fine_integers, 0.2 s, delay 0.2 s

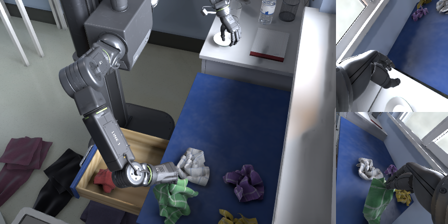R 420 -510 262, 15 14 -98, 69 69 21, 0, tips 13 36 106, 21 40 105, 5 41 107, -9 36 47, -18 35 43. L 456 169 308, 0 0 -100, -87 50 0, 31, tips 12 -17 104, 17 -61 106, 3 -61 105, -10 -62 102, -23 -64 92. Base. Camera 606 -992 1217, -23 60 -77, 95 32 -3
41983,-51019,26156,11650,28151,2929,0,1320,3576,10555,2050,4004,10490,544,4061,10659,-863,3639,4708,-1833,3531,4270,45593,16884,30784,15705,-27158,46,3144,1242,-1742,10415,1726,-6146,10552,329,-6146,10524,-1025,-6176,10186,-2335,-6389,9170,0,0,0

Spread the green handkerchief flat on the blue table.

43090,-50357,29031,11482,27729,4114,0,2151,8468,6920,1173,1869,9162,103,1590,8718,-896,3584,4675,-1783,3463,4323,45581,16889,30788,15703,-27155,51,3166,1254,-1723,10416,1723,-6161,10554,332,-6160,10528,-1020,-6145,10181,-2333,-6404,9170,-17,1,0
